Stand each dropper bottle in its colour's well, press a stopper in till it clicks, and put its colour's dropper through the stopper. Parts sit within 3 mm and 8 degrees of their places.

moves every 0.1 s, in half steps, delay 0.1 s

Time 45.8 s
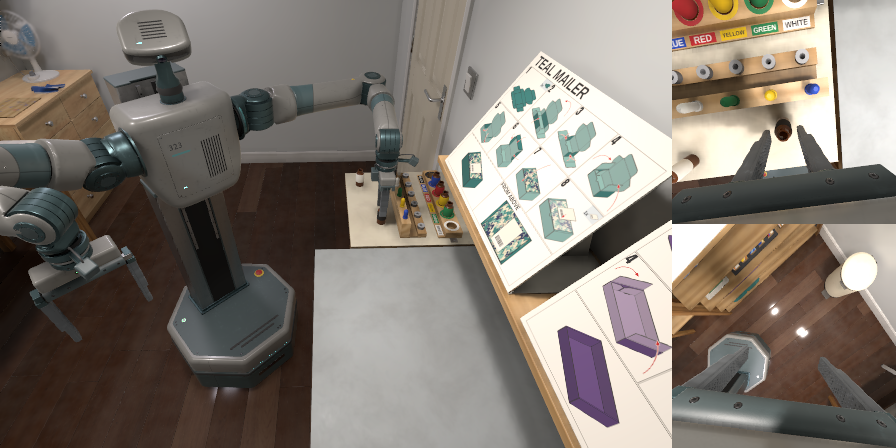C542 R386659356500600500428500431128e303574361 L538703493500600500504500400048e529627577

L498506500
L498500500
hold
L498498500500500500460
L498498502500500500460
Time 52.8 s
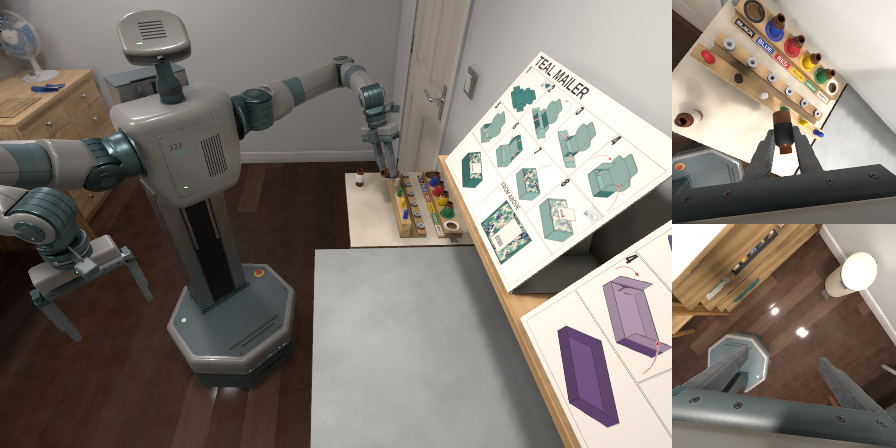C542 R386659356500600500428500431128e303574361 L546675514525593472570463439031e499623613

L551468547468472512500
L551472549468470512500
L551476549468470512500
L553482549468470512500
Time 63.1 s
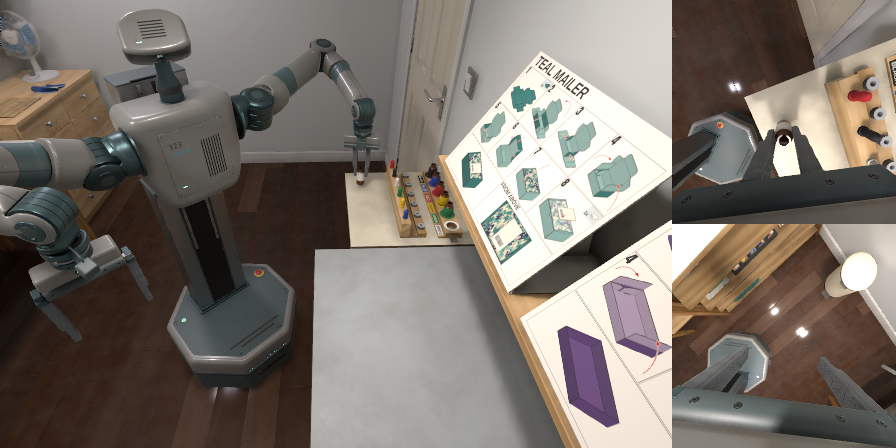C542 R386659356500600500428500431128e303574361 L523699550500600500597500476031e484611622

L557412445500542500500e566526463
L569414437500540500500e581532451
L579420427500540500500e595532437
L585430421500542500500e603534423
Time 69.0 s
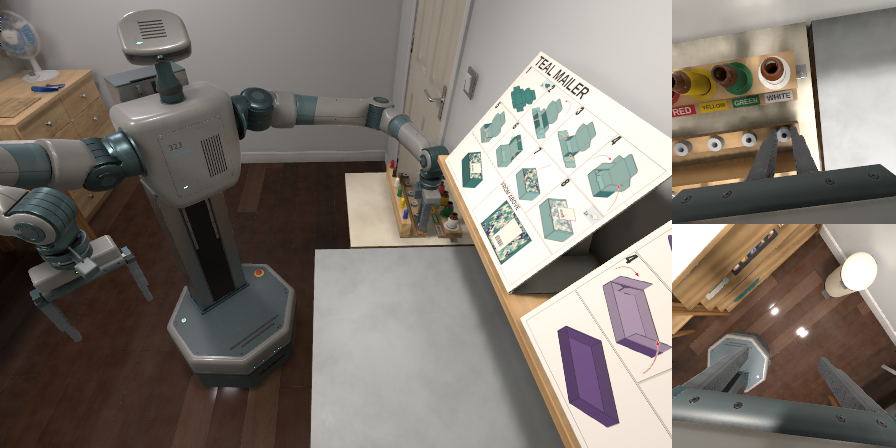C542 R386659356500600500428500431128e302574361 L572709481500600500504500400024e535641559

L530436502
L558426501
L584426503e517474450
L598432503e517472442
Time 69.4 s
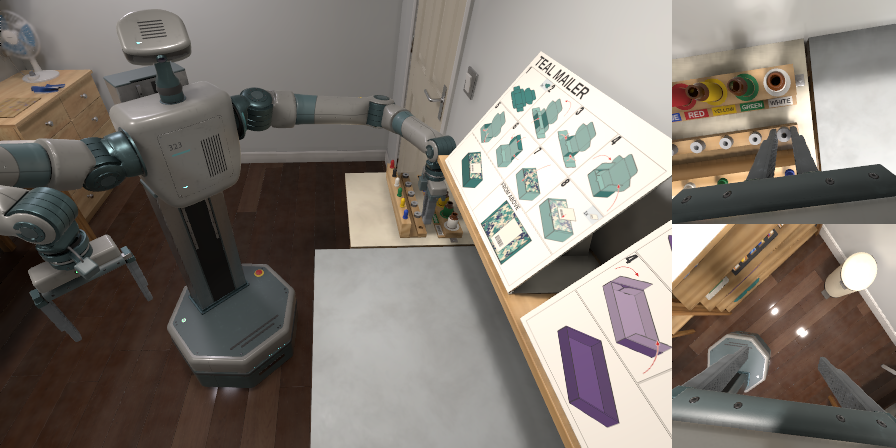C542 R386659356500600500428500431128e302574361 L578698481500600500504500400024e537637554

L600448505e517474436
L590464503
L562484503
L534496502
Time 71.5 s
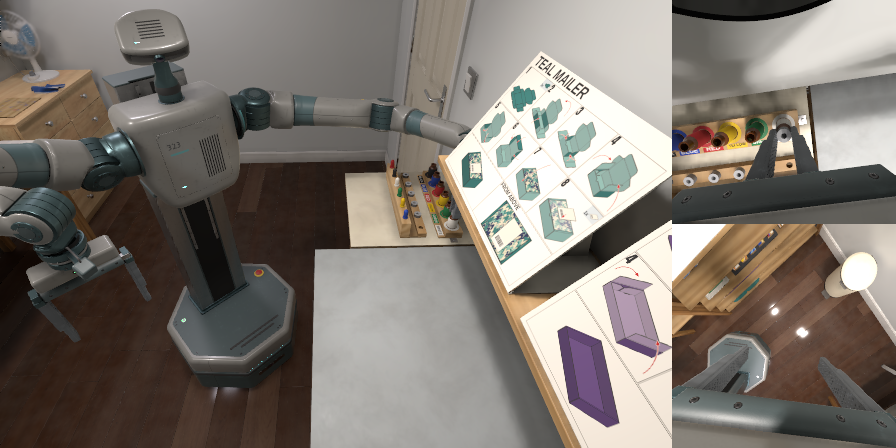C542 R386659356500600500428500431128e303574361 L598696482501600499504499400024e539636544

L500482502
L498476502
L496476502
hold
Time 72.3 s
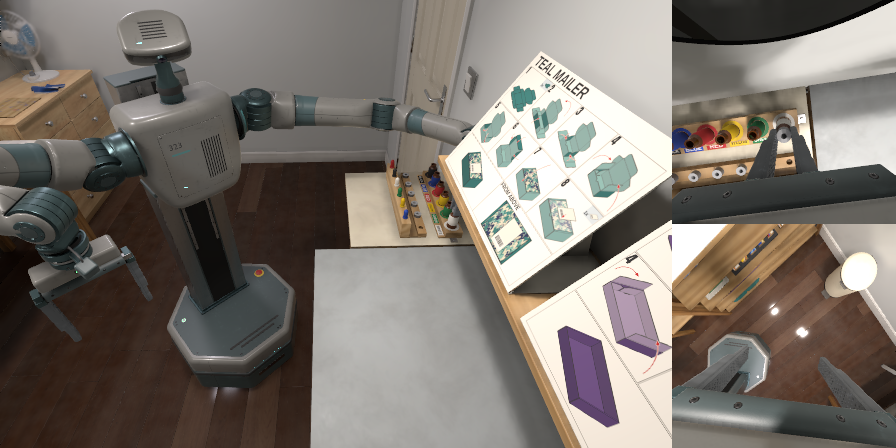C542 R386659356500600500428500431128e302574361 L598693482500600500504500400024e539635544

L498520500
L498522500
L498514500500500500515
hold
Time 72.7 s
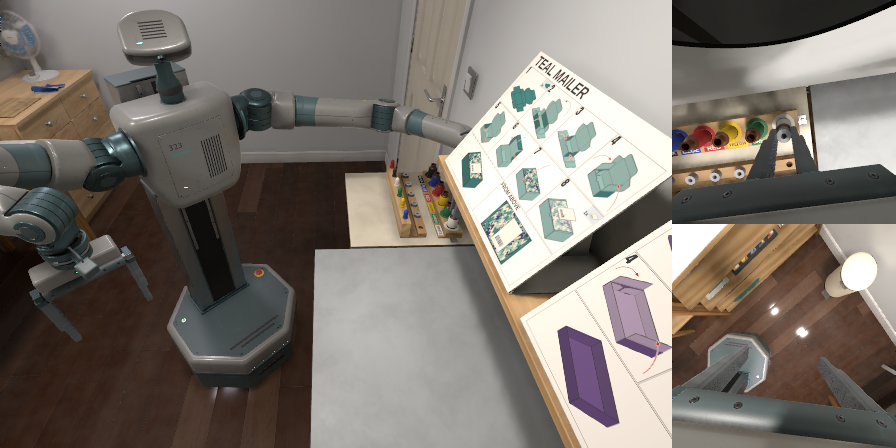C542 R386659356500600500428500431128e302574361 L598696482500600500504500400026e539636544

hold
hold
L498492502
L494470504
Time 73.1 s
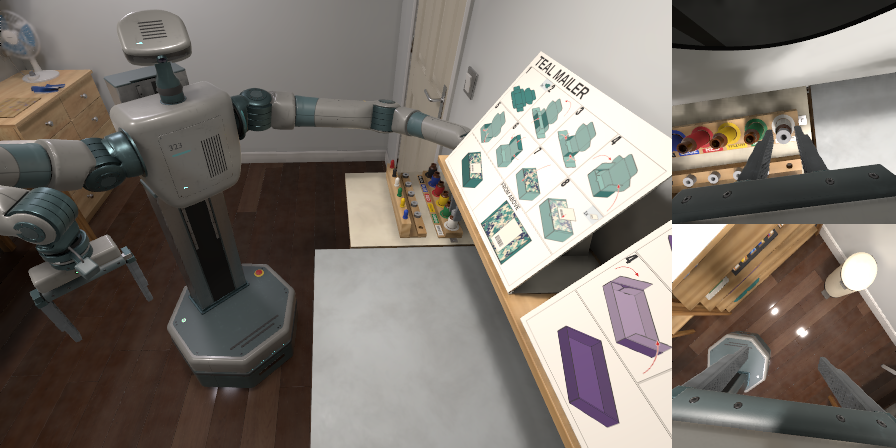C542 R386659356500600500428500431128e302574361 L598696482500600500504500400039e539637544

L486450508
L470450516e496478530
L452468527
L434500537
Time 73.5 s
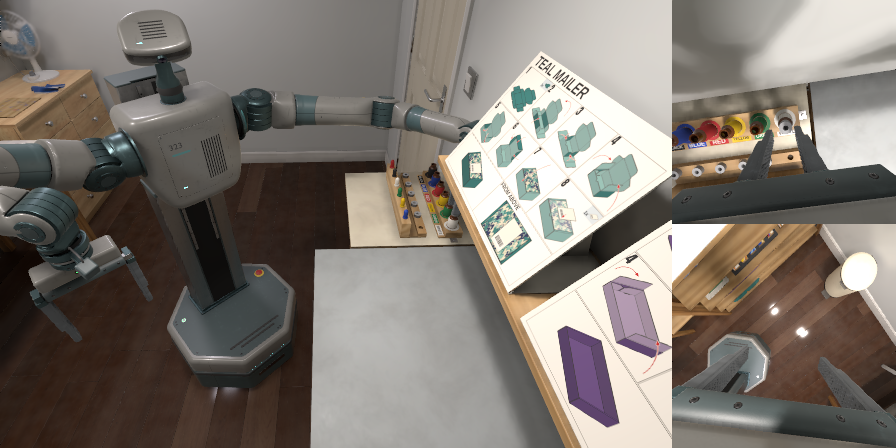C542 R386659356500600500428500431128e302574361 L594689484501600500504500400039e539633549

L423528543
L417552547
L415564547
L421570543
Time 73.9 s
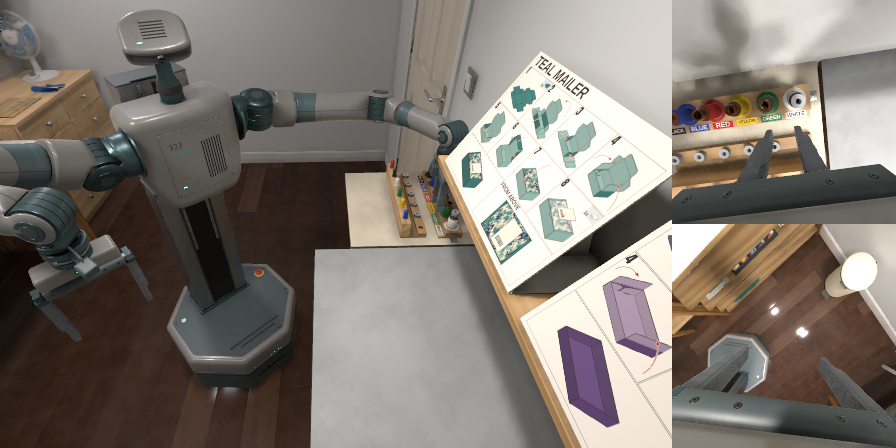C542 R386659356500600500428500431128e302574361 L580697492501600500504500400039e534635564

L430568537
L452558525
L474546512
L490526504
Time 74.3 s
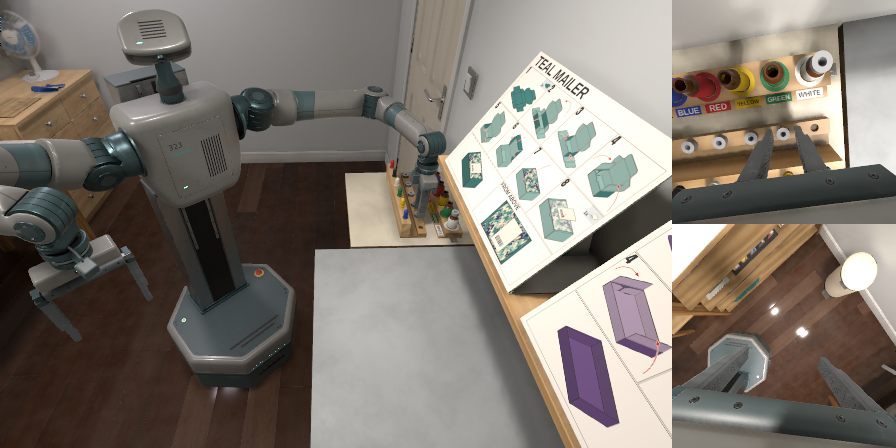C542 R386659356500600500428500431128e303574361 L571707497501600500503500400039e531637572

hold
hold
hold
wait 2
L500498500500500500461
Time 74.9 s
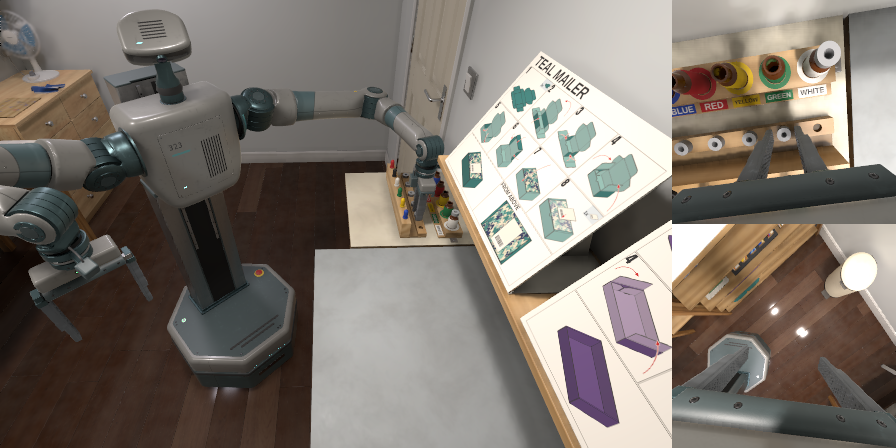C542 R386659356500600500428500431128e303574361 L571709497500600500504500400039e531637572

hold
hold
hold
L498486502
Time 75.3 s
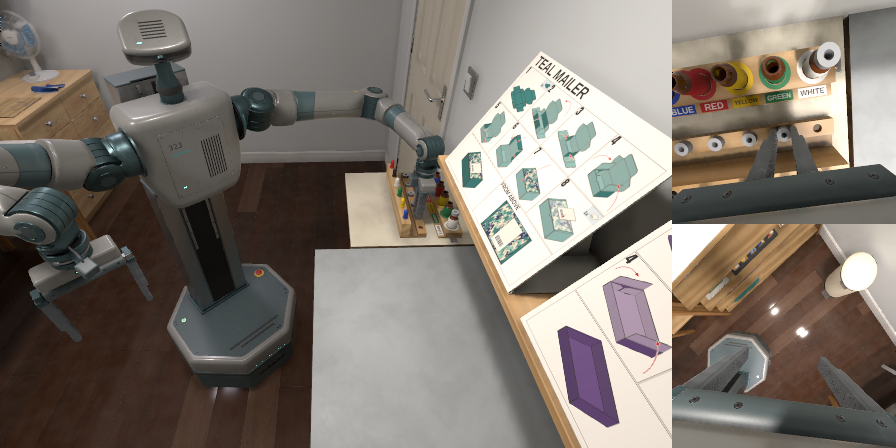C542 R386659356500600500428500431128e303574361 L571709497500600500504500400024e531638572

L500466502
L516442502
L544428501
L572426501e518482462
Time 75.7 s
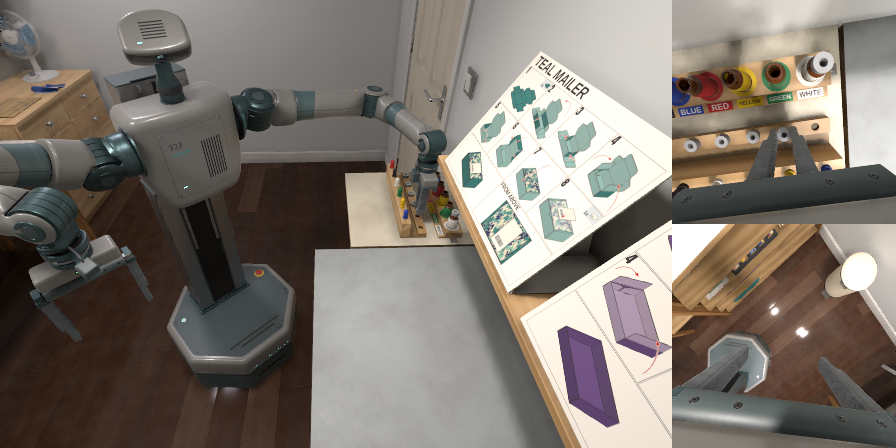C542 R386659356500600500428500431128e303574361 L574701497500600500503500400024e531636571

L596428503
L602438503
L598454503
L576474503
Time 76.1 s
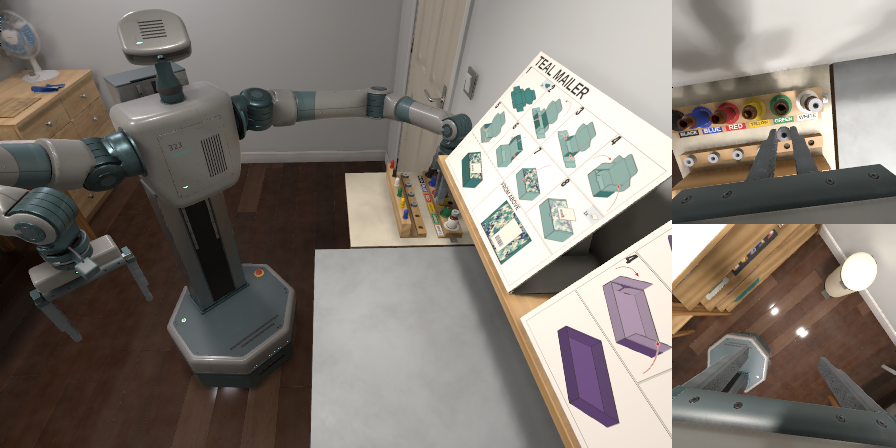C542 R386659356500600500428500431128e303574361 L591690497499600500504500400024e535633561

L546492503
L522502502
L506508502
L500508502
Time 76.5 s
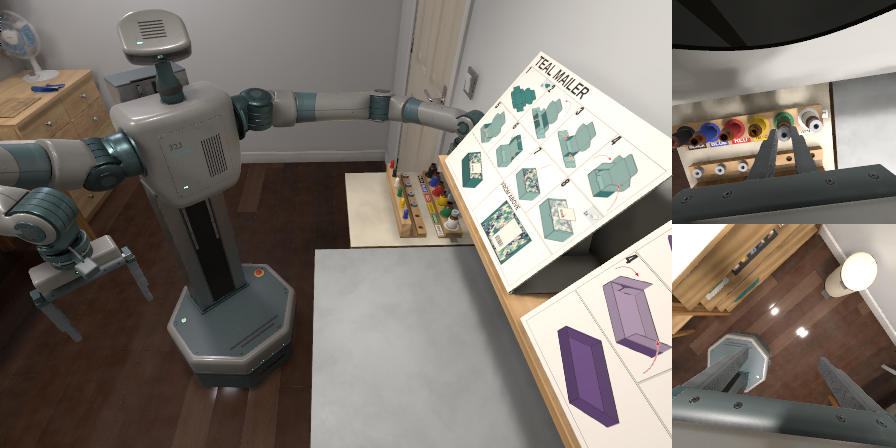C542 R386659356500600500428500431128e302574361 L597690497500600500504500400024e537633557

hold
L498502500
hold
hold
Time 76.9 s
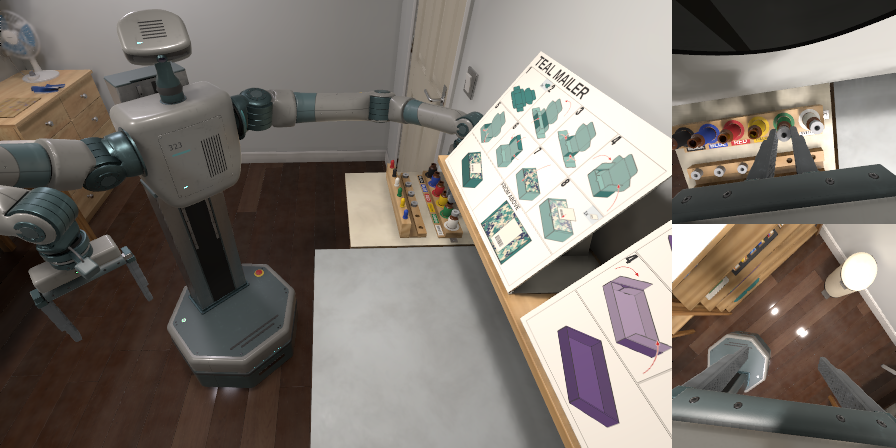C542 R386659356500600500428500431128e302574361 L597691497500600500504500400024e537633557

hold
L498504500
L498510500
L498522500
L498530500
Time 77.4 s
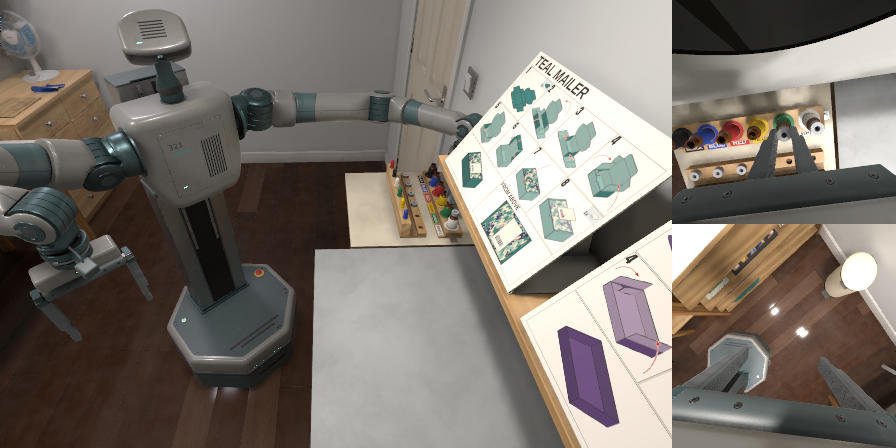C542 R386659356500600500428500431128e302574361 L597693497500600500504500400024e537634557

L498534500
L496534502
L498536502
L498534502
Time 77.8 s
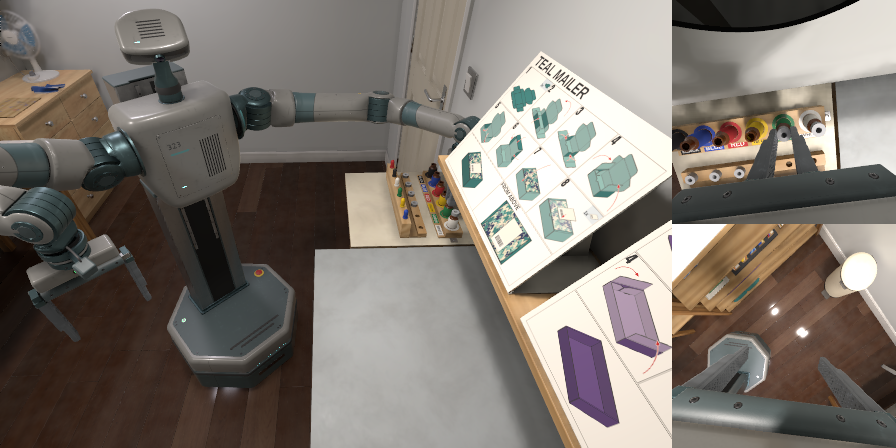C542 R385659356500600500428500431128e303574361 L597695497501600500504499400025e536635557

L500514502
L500494502
L500482500
L498474500
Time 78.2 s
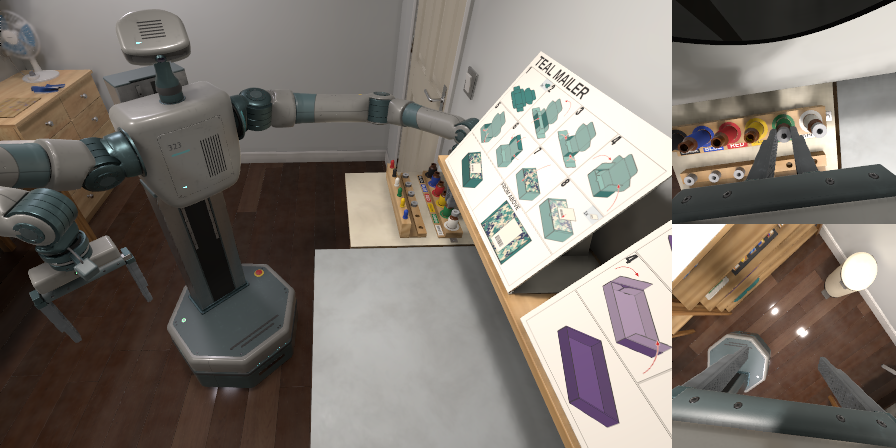C542 R386659356500600500428500431128e303574361 L598695497500600500504500400024e537635556

L496474502
hold
hold
L498498500
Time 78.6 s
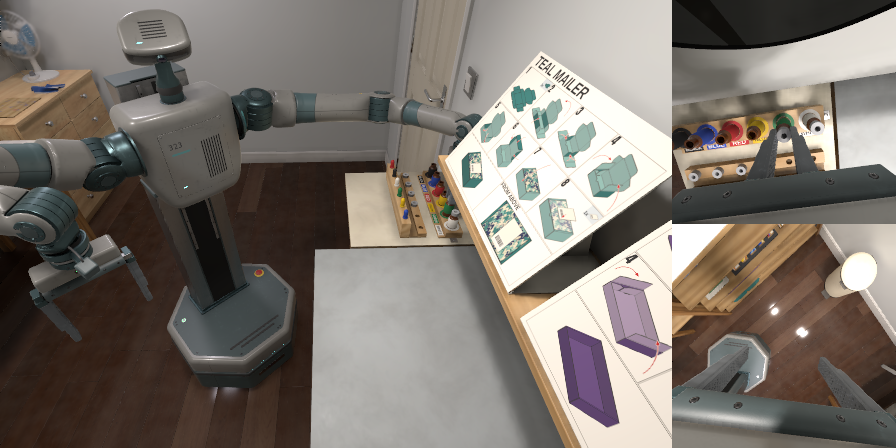C542 R386659356500600500428500431128e302574361 L597692497500600500503500400024e537634557

hold
hold
hold
L498510502
L498522502
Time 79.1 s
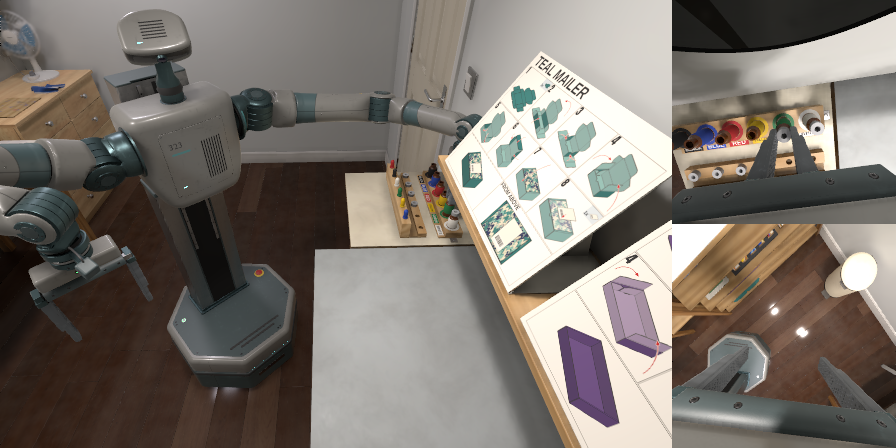C542 R386659356500600500428500431128e302574361 L597693497500600500504500400024e537634557

L498522502
L498512500500500500515
hold
hold
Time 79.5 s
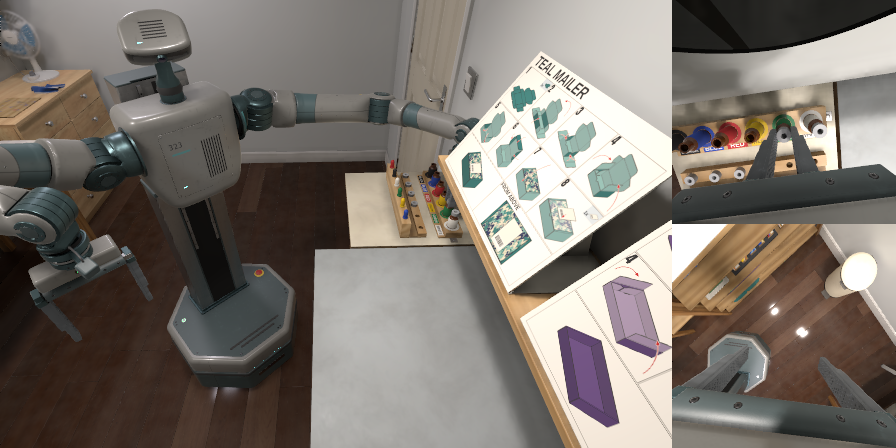C542 R386659356500600500428500431128e302574361 L597696497500600500504500400039e536636557

hold
L496494502
L492472504
L486452508
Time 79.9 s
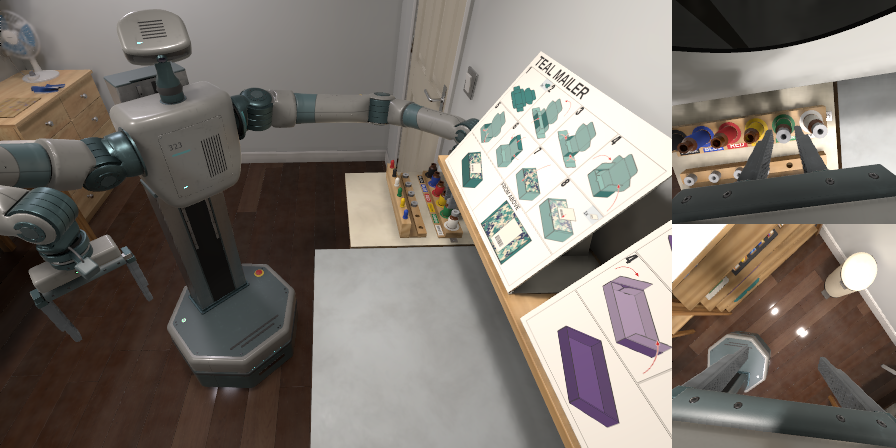C542 R386659356500600500428500431128e302574361 L597695498500600500504500400039e536635557

L470450516
L454470527e489482544
L434502537
L425528543
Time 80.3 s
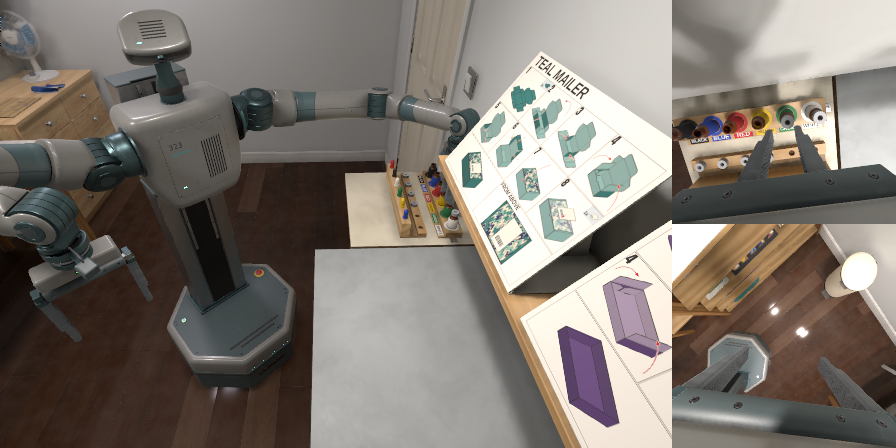C542 R386659356500600500428500431128e302574361 L590690501500600500504500400039e534632565

L417550547
L417564545
L421570543
L432568537
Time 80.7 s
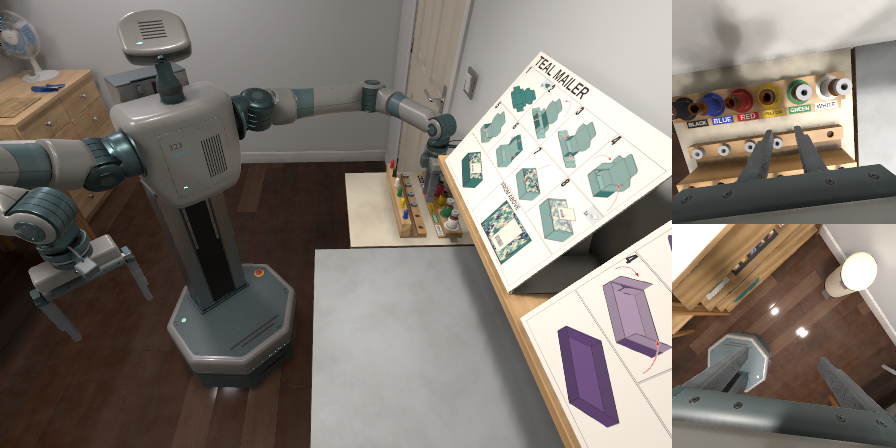C542 R386659356500600500428500431128e302574361 L576700509501600500504500400039e528632579

L454556525
L474542512
L490524504
L496512502
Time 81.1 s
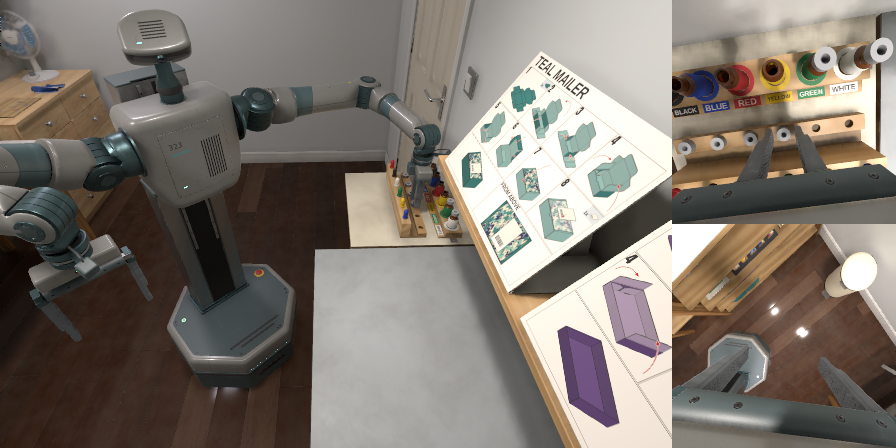C542 R386659356500600500428500431128e303574361 L571709512500600500504500400039e525632584

hold
hold
hold
L498496500500500500461
hold
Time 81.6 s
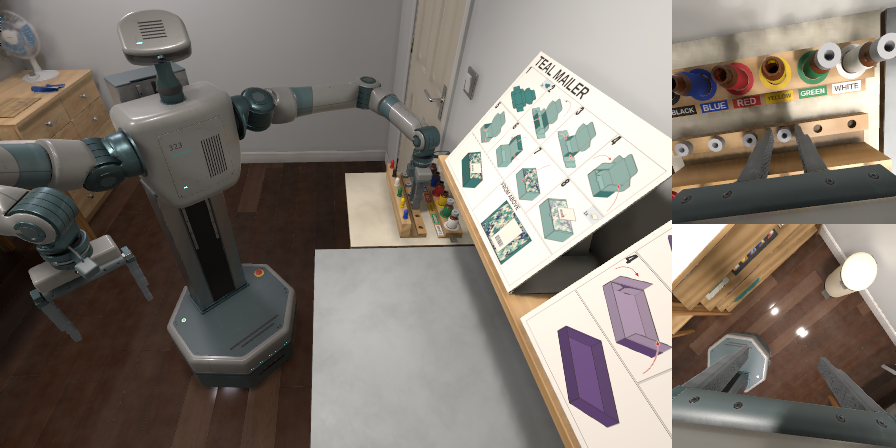C542 R386659356500600500428500431128e303574361 L571709512500600500504500400030e525633584

hold
L498498500
L498486500
L500466500
L516444502
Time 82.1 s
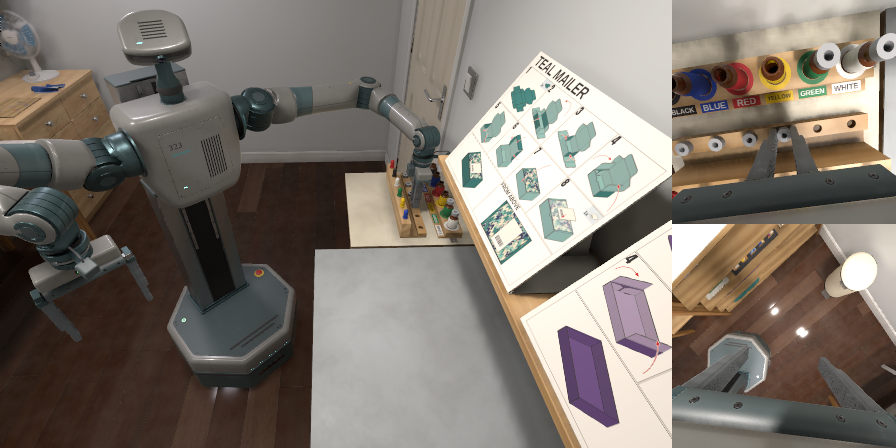C542 R386659356500600500428500431128e303574361 L571708512500600500504500400024e525632584

L544428503
L572424503
L594428501
L600440503
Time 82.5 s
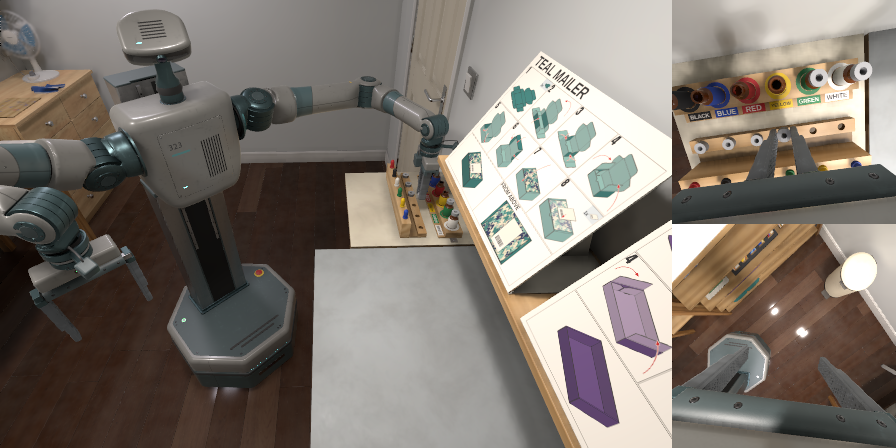C542 R386659356500600500428500431128e303574361 L579696513499600500504500400024e528632579

L596456503
L576474503e525498444
L546490503e516498464
L522502502e506496484
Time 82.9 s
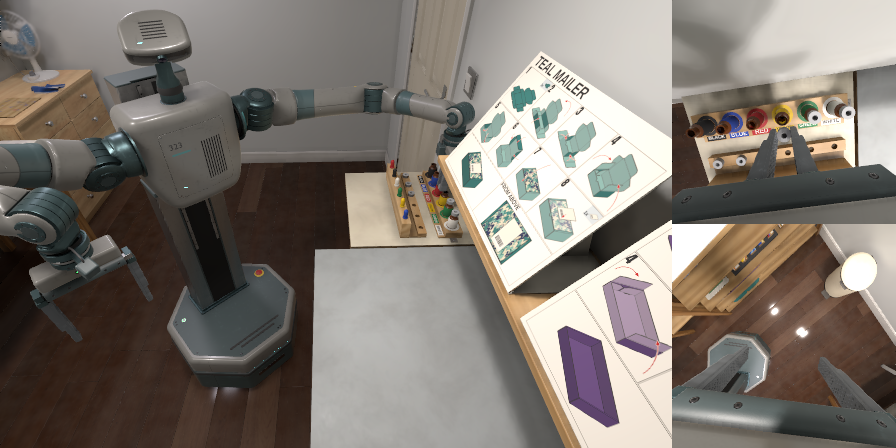C542 R386659356500600500428500431128e303574361 L595689513499600500504500400024e533632569

L506506502e502500494
L500508500500500498500
hold
hold
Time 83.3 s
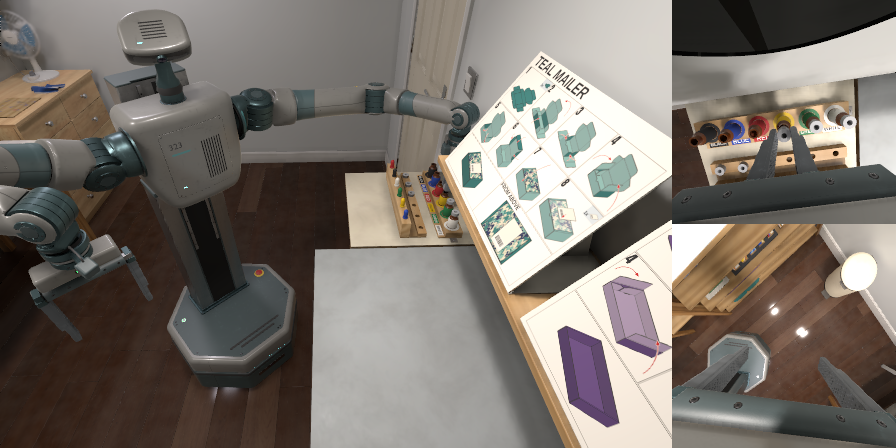C542 R386659356500600500428500431128e302574361 L597691513500600500504500400023e533632569

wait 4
L496498500
hold
hold
hold
L498502502
L500510502
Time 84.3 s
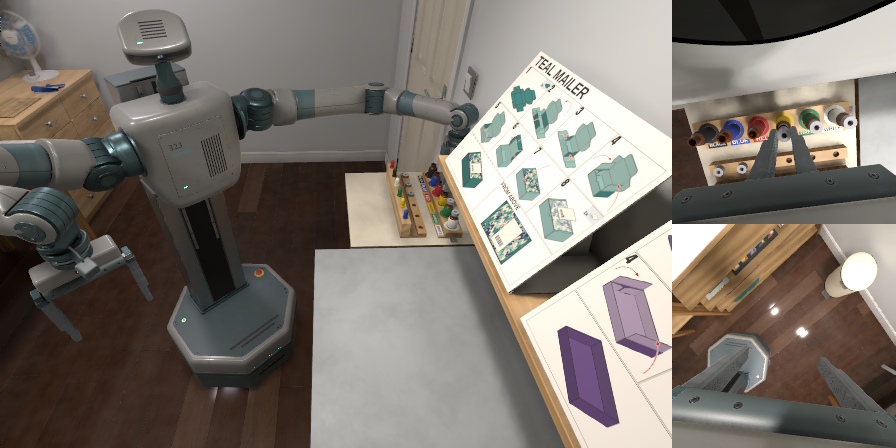C542 R386659356500600500428500431128e303574361 L597691513500600500504500400023e533632569

L500522502
L500530500
L498534500
L498534500
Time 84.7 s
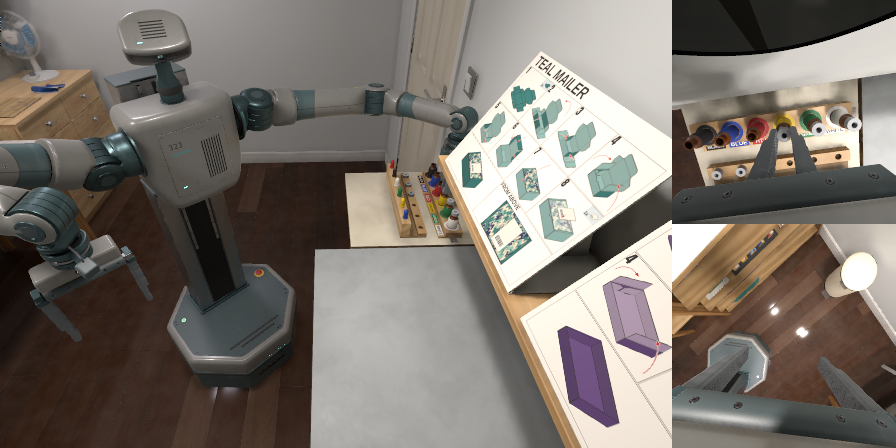C542 R386659356500600500428500431128e303574361 L597694513500600500504500400023e533633569

L498534502
L498532502
L498516500
L498498500
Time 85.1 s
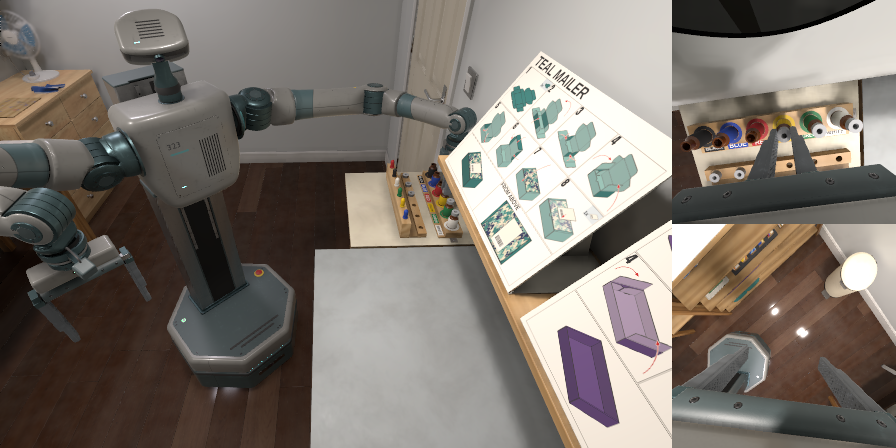C542 R385659356500600500428500431128e303574361 L597695513501600500504500400022e533633569

L498488500
L496480500
L496480502
hold
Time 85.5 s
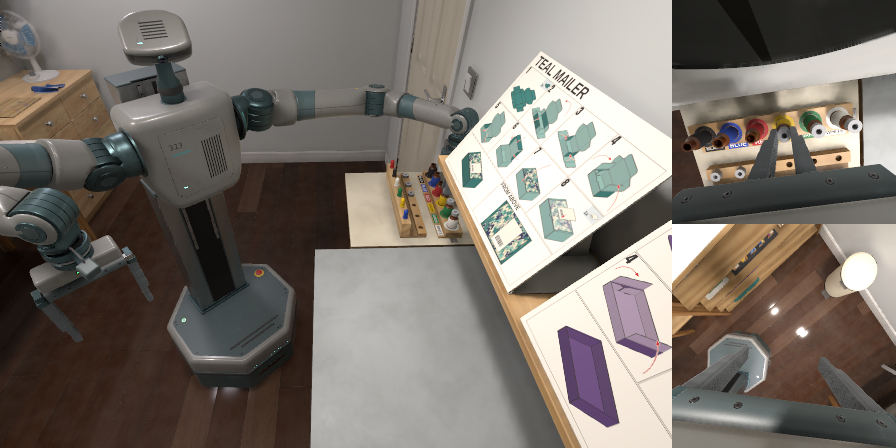C542 R386659356500600500428500431128e303574361 L597694513500600500504500400022e533633569

L496492502
L498496500
hold
hold
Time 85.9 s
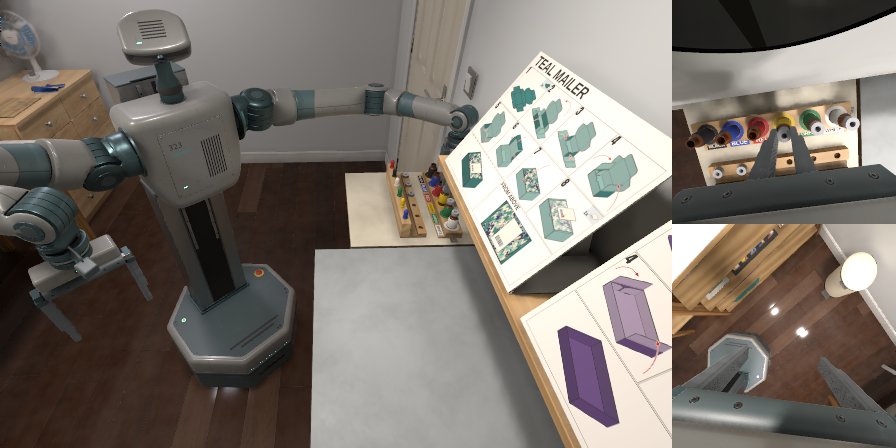C542 R386659356500600500428500431128e302574361 L597692513500600500504500400022e533633569

hold
L496506500
L496514500
L498516500
L498510500500500500517
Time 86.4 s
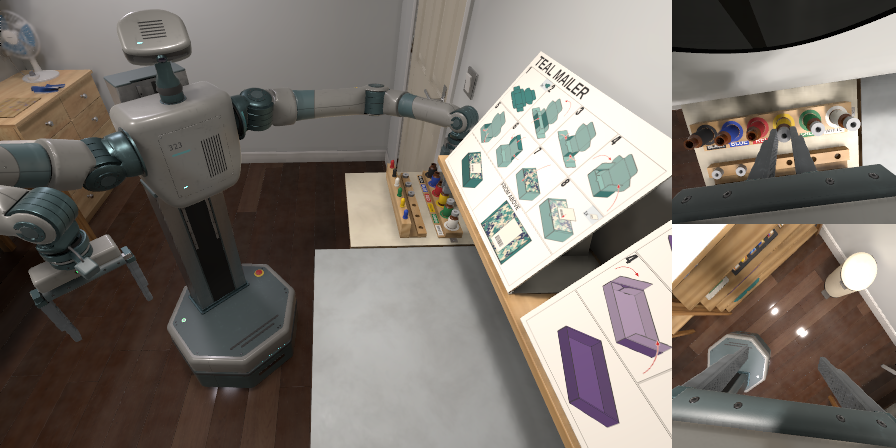C542 R386659356500600500428500431128e302574361 L597694513500600500504500400022e533633569

hold
hold
hold
L498492502
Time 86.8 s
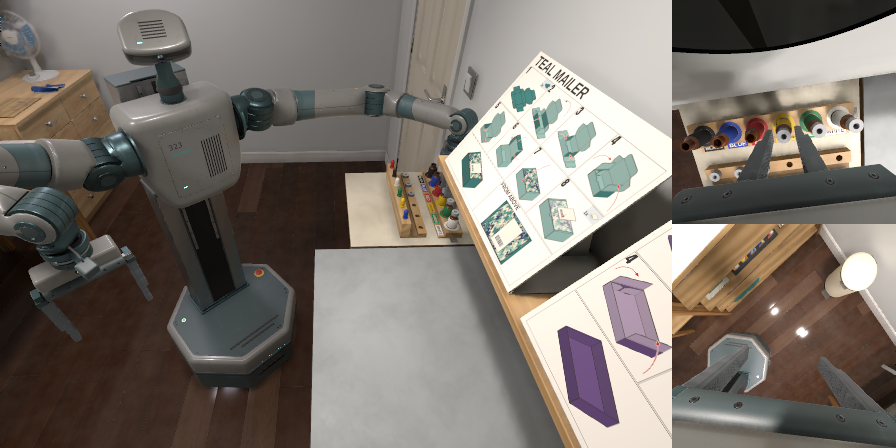C542 R386659356500600500428500431128e303574361 L597695513500600500504500400039e533633569

L492472504
L484454508
L464458518
L444480531
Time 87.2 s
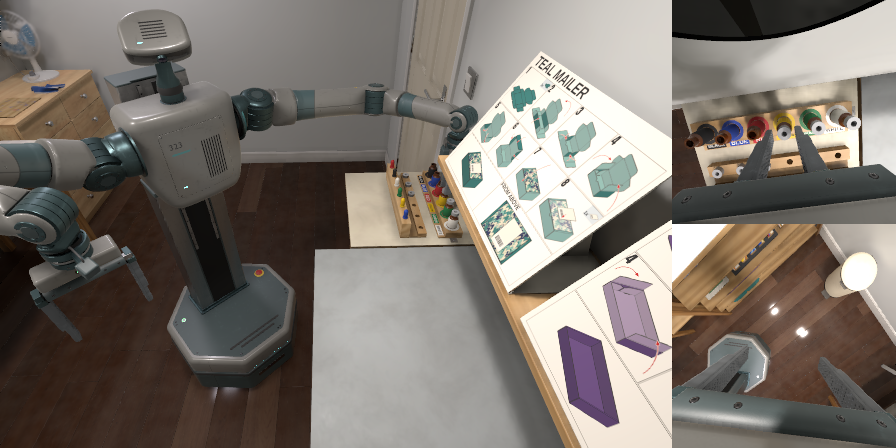C542 R386659356500600500428500431128e303574361 L596691514500600500504500400039e532632571

L428510541
L421532545
L417550547
L419560543
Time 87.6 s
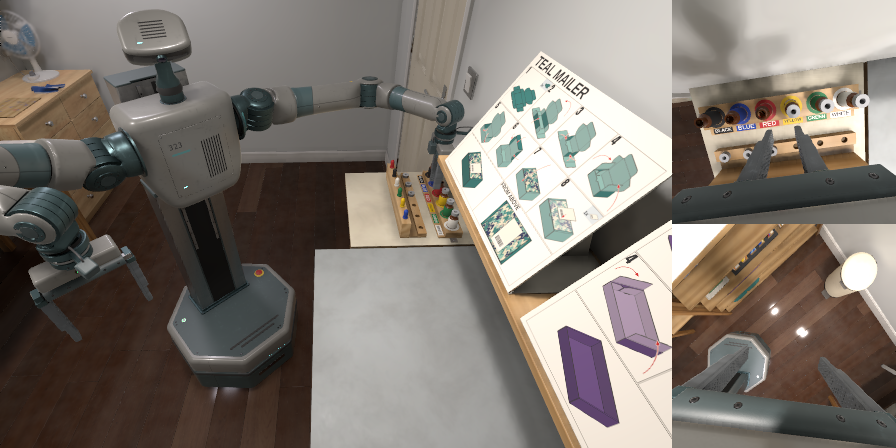C542 R386659356500600500428500431128e302574361 L584693520501600500504500400039e525629585

L426566539
L438564533
L458554522
L476542512
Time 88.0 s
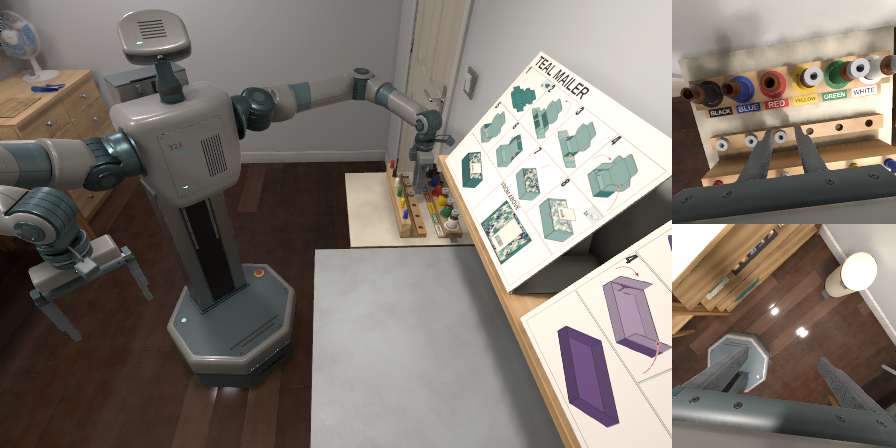C542 R386659356500600500428500431128e303574361 L572704527500600500504500400039e519627594

L492524504
hold
hold
hold
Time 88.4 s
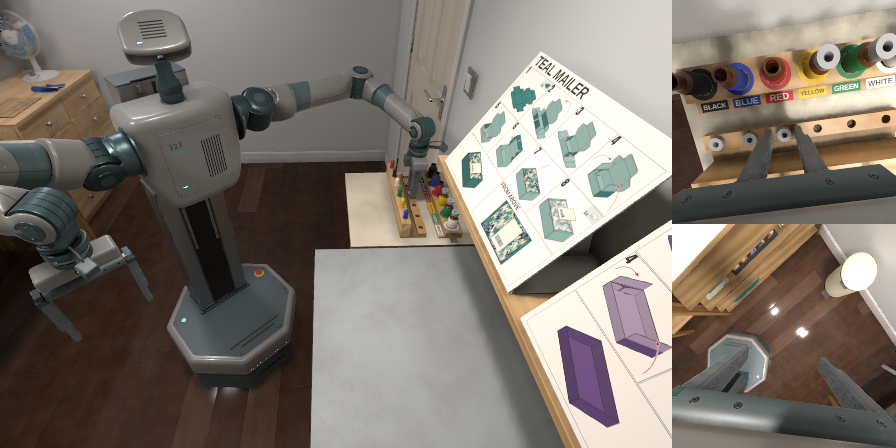C542 R386659356500600500428500431128e303574361 L570709528500600500504500400039e518627594

L496498500500500500461
hold
L498498500
hold
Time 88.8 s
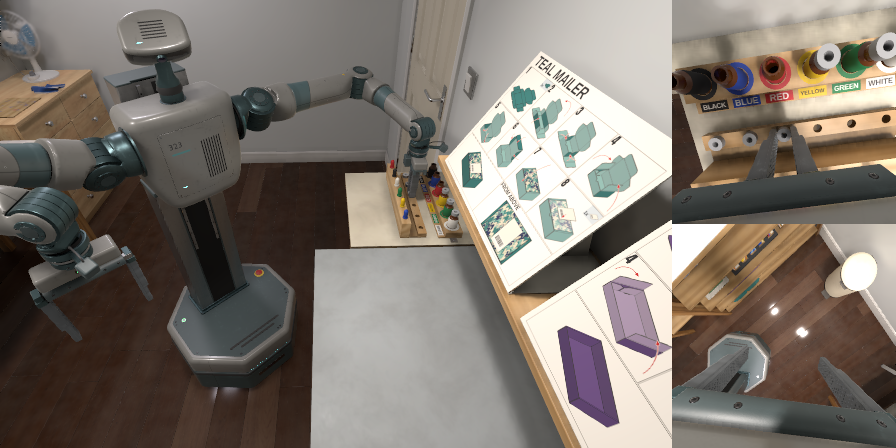C542 R386659356500600500428500431128e303574361 L570709528500600500504500400024e518627594

L498494500
L500476500
L504454500
L530434502
L556424503
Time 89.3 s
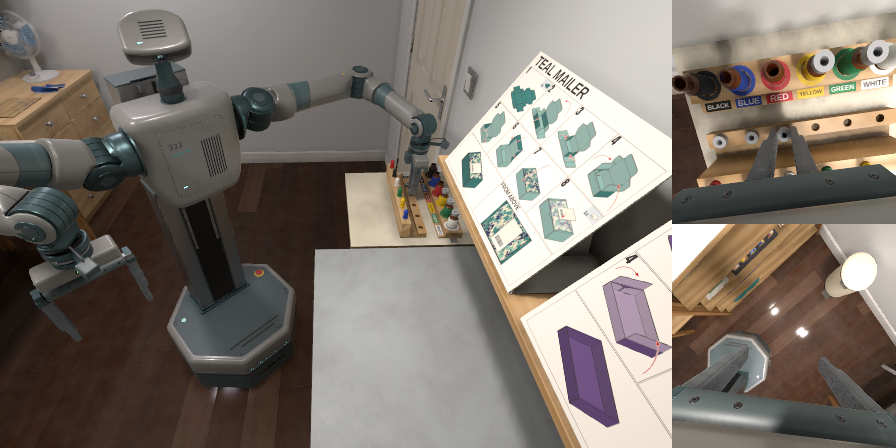C542 R386659356500600500428500431128e303574361 L572703528500600500504500400024e518626594

L584424501
L598432501
L600448501e541514436
L590464503e537506438
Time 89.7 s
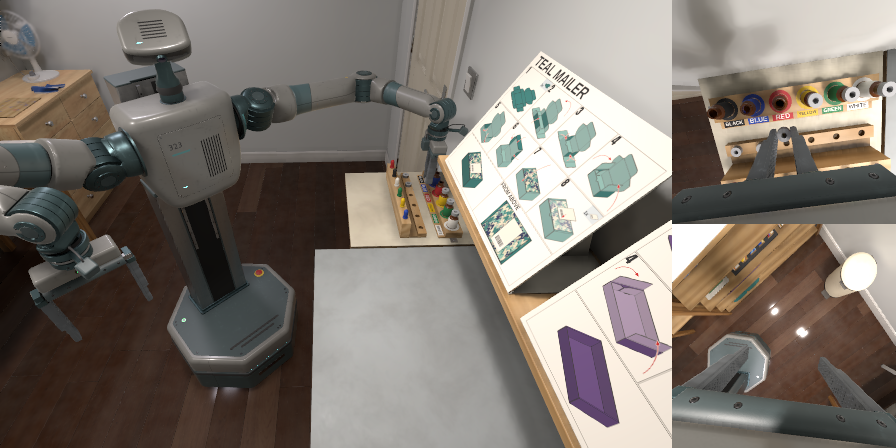C542 R386659356500600500428500431128e303574361 L588691528499600500504500400024e525629585

L562482503e525506454
L532496502
L510506502
L502508502
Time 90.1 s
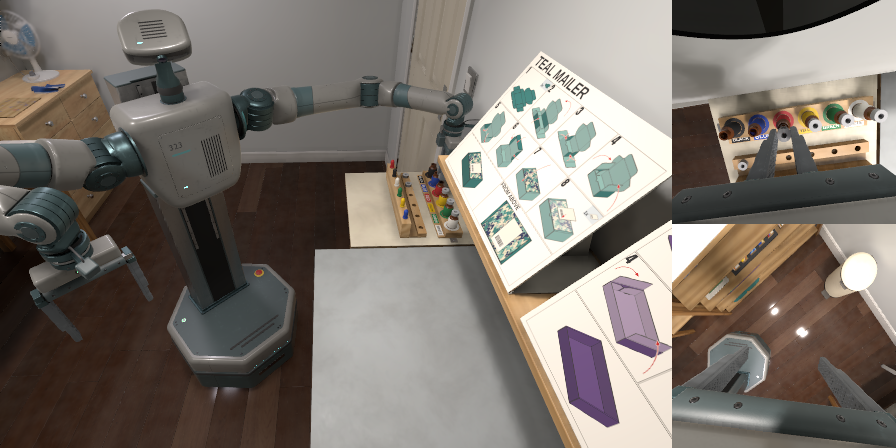C542 R386659356500600500428500431128e303574361 L596690528500600500504500400024e528630579

hold
L498504500
hold
hold
